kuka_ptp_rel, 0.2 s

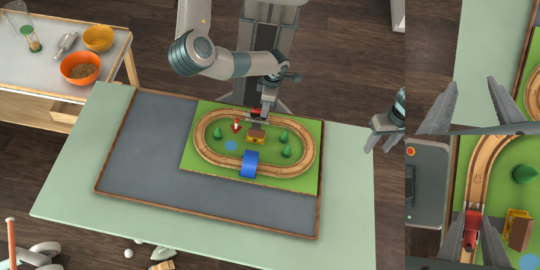R joints 77 -5 -131 117 -123 63 -135, 297 49 74, 0 0 -100, 100 -1 0, 25. L joints 88 70 -122 119 72 -61 -110, 443 420 167, 0 0 -100, 29 -96 0, 52. Torso joints 846. Base. Camera 1173 9 1203, -53 -12 -84, -22 98 -1

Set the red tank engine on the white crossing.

R: PTP_REL {A1 -0.22, A2 0.46, A3 -0.44, A4 0.56, A5 -1.48, A6 -0.11, A7 0.23}
R: GRIP(19.7)
